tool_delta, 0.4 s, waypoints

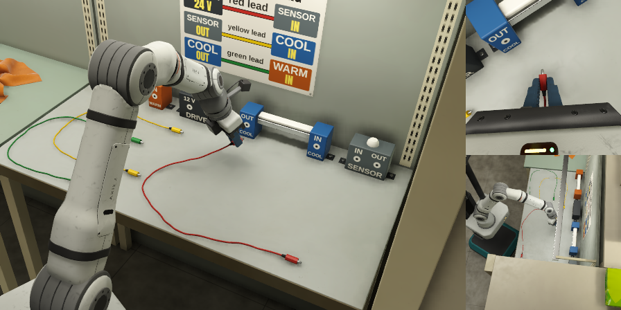R 38 846 1151, 35 90 24, 59 -1 -81, 12. Camera 917, 2 61 79, 100 -4 0

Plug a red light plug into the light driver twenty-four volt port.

R470385494521500457488
